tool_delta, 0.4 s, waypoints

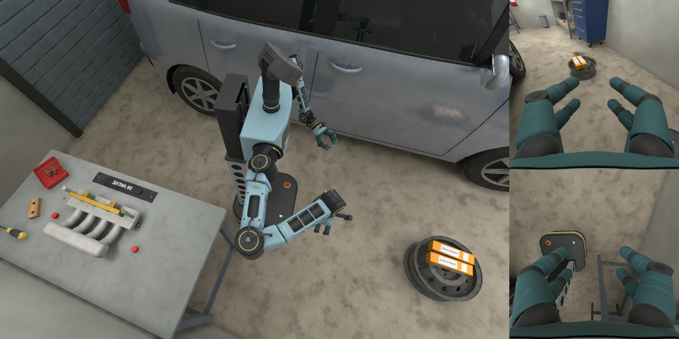R 211 1027 296, 0 100 0, -25 0 -97, 69, tips 18 -43 131, 19 43 131, -19 42 131, -19 -42 131. L 369 1258 825, 62 32 -71, -75 1 -66, 41, tips 18 29 131, 19 -28 131, -19 -29 131, -19 29 131. Base. Camera 1950, -6 88 47, 100 6 0

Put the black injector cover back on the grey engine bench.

R505500502500499500501t500499500i500500500m500500500r500500500 L499498503500500500501t500501500i500500500m500500500r500500500 B487500486
